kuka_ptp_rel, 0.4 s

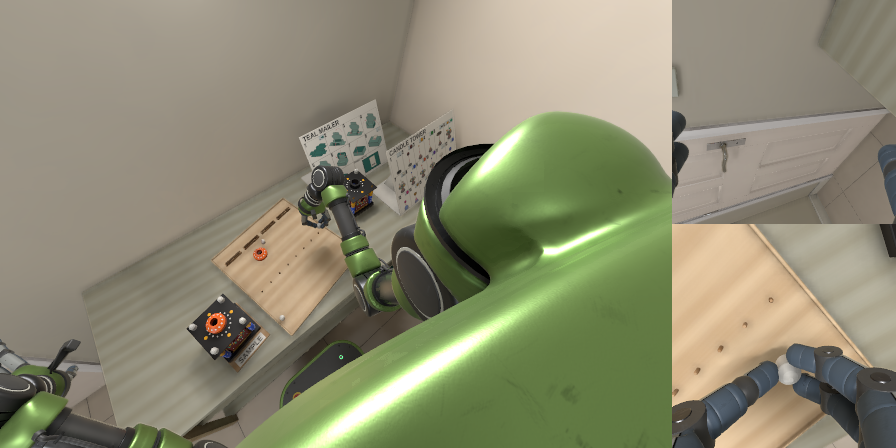R joints 17 9 101 34 -102 107, 509 -307 131, -5 -10 -99, -42 -90 12, 6, tips 0 -11 145, 12 10 146, -12 13 146. L joints 25 0 130 0 -109 -1, 524 427 301, 80 37 -47, -43 -20 -88, 126, tips 0 75 145, 12 -74 147, -12 -74 147. Torso joints 689. Base. Head -40 57. Camera 87 -44 901, 42 -34 -84, -64 -77 0

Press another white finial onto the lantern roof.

R: PTP_REL {A1 10.07, A2 6.20, A3 -4.81, A4 -0.09, A5 -2.98, A6 -2.02}
R: GRIP(0.0)
